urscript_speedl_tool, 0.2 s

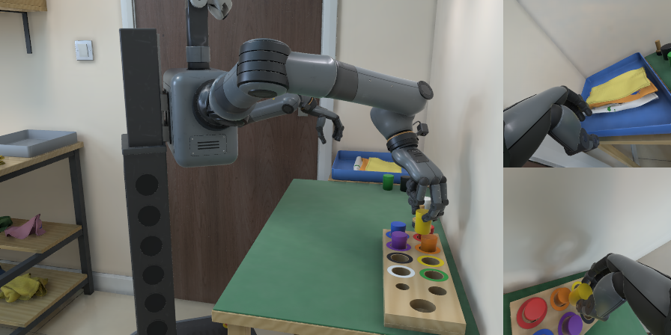R 358 344 912, 0 100 0, 38 0 -93, 26, tips 17 25 123, 25 69 124, 6 66 124, -14 43 56. L 290 344 1679, 16 99 4, -96 17 -22, 37, tips 17 -20 124, 26 -73 125, 6 -73 125, -15 -73 121. Base. Camera 1220, 0 26 97, 100 1 0

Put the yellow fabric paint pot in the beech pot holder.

speedl(in_tool([-0.043, 0.118, 0.012, 0.00, 0.00, 0.11]), a=5) # right
rq_move(227) # right
set_thumb([0.000, 0.000, 0.000]) # right
set_index([0.000, 0.000, 0.000]) # right
set_middle([0.000, 0.000, 0.000]) # right
set_ring([0.000, 0.000, 0.000]) # right
speedl(in_tool([0.000, 0.000, 0.000, 0.00, 0.00, 0.00]), a=5) # left
rq_move(157) # left
set_thumb([0.000, 0.000, 0.000]) # left
set_index([0.000, 0.000, 0.000]) # left
set_middle([0.000, 0.000, 0.000]) # left
set_ring([0.000, 0.000, 0.000]) # left
set_base([0.000, 0.000, 0.00])
